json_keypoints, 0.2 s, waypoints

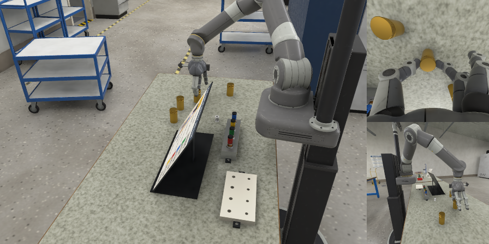R 517 -331 77, 0 0 -100, 6 -100 0, 34, tips 0 -30 176, 30 102 173, 0 27 178, -30 105 172. Base. Camera 113 1167 854, 26 -80 -54, -95 -30 -2
{"arm": {"points": [517.4, -331.0, 197.0, 515.5, -304.1, 77.1, 518.5, -357.7, 77.0], "thumb": [0.0, -29.6, 175.5], "index": [30.3, 102.0, 172.8], "middle": [0.0, 27.4, 177.7], "ring": [-30.3, 105.1, 171.5]}, "base": [0.0, 0.0, 0.000]}

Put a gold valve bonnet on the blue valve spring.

{"arm": {"points": [518.0, -330.3, 208.9, 516.7, -310.9, 88.9, 518.8, -349.6, 88.9], "thumb": [0.0, -15.6, 171.0], "index": [30.3, 95.5, 175.2], "middle": [0.0, 6.3, 170.2], "ring": [-30.3, 100.3, 174.4]}, "base": [0.1, 0.0, 0.000]}
